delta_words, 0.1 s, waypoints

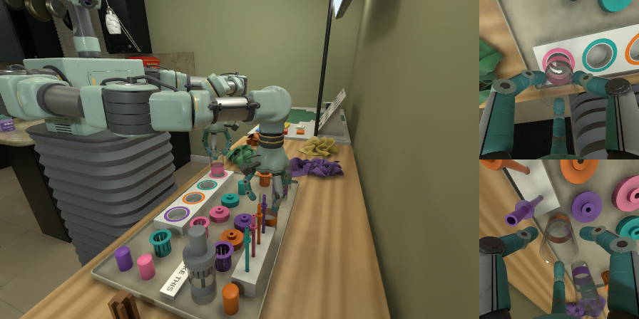R 71 325 503, 0 100 0, -26 0 97, 66, tips 0 -42 146, 35 21 147, -35 21 147. L -92 305 785, -1 100 0, -5 0 -100, 45, tips 0 30 146, 25 -15 146, -28 -16 146. Base. Camera 431, -1 39 92, 100 2 0

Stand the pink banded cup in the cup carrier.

R right 0 tipaway 0 close 1t500501501i500500500m500500500 L down 17 ccw 6 close 14t500484494i482512492m519511492 B500500500
